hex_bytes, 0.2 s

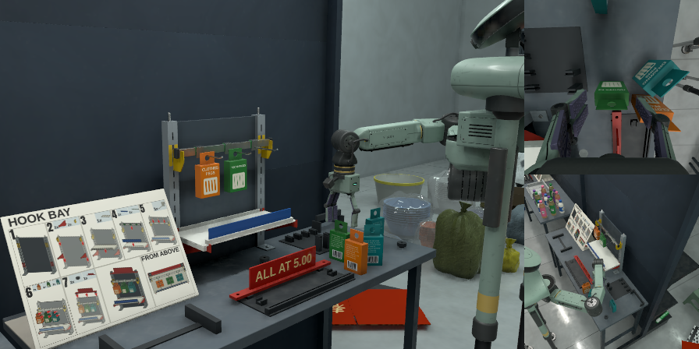R 252 450 1562, 0 100 0, 66 0 -75, 78. Base. Camera 575, 0 19 98, 100 0 0

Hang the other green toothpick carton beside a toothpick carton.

80180690F7FD80280B59B800800800
